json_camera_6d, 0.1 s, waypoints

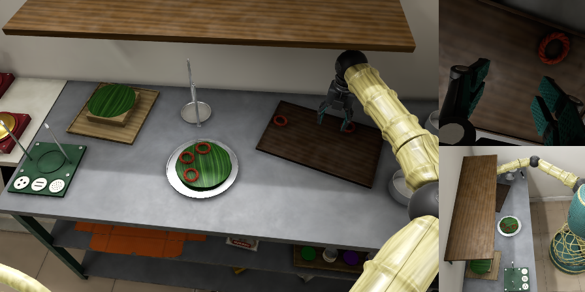R 383 -88 1167, 3 62 78, 91 31 -28, 68. Base. Camera 958, -4 -62 -78
{"arm": {"position": [0.383, -0.088, 1.167], "rotation": [0.422, -0.720, 0.551, 0.906, 0.313, -0.285], "gripper": 0.068}, "base": [0.000, 0.000, 0.000]}

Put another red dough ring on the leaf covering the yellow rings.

{"arm": {"position": [0.442, -0.095, 1.192], "rotation": [0.387, -0.735, 0.557, 0.921, 0.283, -0.266], "gripper": 0.068}, "base": [0.000, 0.000, 0.000]}
